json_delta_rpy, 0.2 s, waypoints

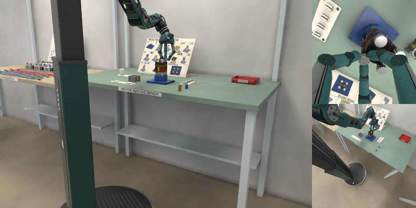R 516 291 1001, 0 0 -100, -61 79 0, 17, tips 0 -17 151, 15 8 152, -15 8 151. Base. Camera -300 -1184 1166, 43 86 -26, 89 -45 0

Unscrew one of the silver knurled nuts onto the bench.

{"arm": {"position": {"x": -0.1, "y": -0.4, "z": 0.3}, "rotation": {"roll": 0.0, "pitch": 0.0, "yaw": 29.5}, "grip": 0.02, "thumb": {"thumb_x": 0.0, "thumb_y": 9.5, "thumb_z": -4.0}, "index": {"index_x": -13.5, "index_y": -7.5, "index_z": -7.0}, "middle": {"middle_x": 12.0, "middle_y": -7.5, "middle_z": -6.5}}}
